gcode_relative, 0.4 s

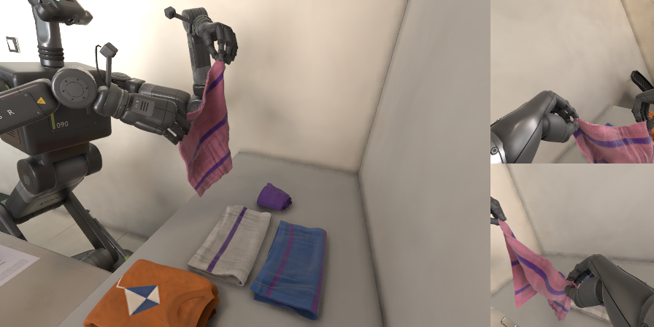R 540 -29 1114, -9 77 -64, 96 23 14, 0, tips 17 42 123, 22 57 125, 4 57 125, -13 52 122, -28 54 109. L 533 158 1269, 44 -36 -82, -81 24 -54, 0, tips 17 -46 122, 22 -61 126, 4 -51 123, -13 -51 122, -28 -53 109. Base. Camera 954 -517 1304, -38 83 -40, 89 45 9

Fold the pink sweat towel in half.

T1 G91 G1 X-3.9 Y-24.2 Z7.3 A-5.3 B-4.1 C-2.0 S0.0
T2 G91 G1 X-12.3 Y-2.8 Z-21.1 A-1.2 B3.1 C4.9 S0.0
